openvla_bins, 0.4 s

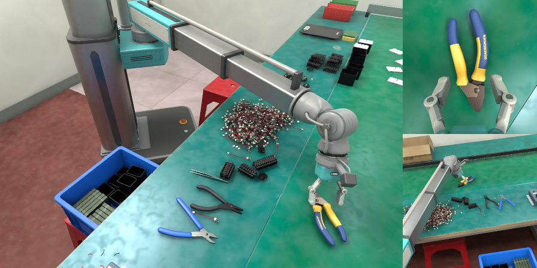R 305 166 664, -1 96 27, -100 -1 1, 54. Camera 1343, -1 -76 -65

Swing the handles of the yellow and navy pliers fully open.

128 148 103 126 112 114 13
